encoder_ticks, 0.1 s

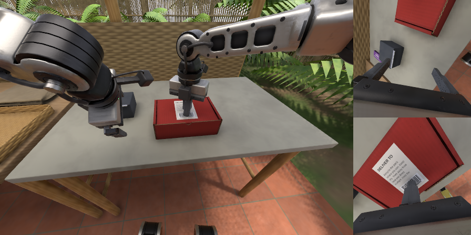R joints 116 12 -112 84 -63 78 86, 456 -17 869, 0 0 -100, -36 -93 0, 0. L joints 130 45 -107 138 -95 88 15, 374 175 924, 52 18 -83, -80 -21 -55, 110. Torso joints 254. Base. Head 3 41. Camera 124 4 1135, 75 4 -66, 5 -100 0
3363,2184,777,3008,1331,2935,3024,0,3523,2558,826,3615,968,3055,2221,110,254,0,0,2048,2080,2518

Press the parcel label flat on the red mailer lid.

3359,2183,775,3007,1330,2933,3023,0,3522,2557,825,3614,967,3054,2221,110,254,0,0,2048,2079,2518
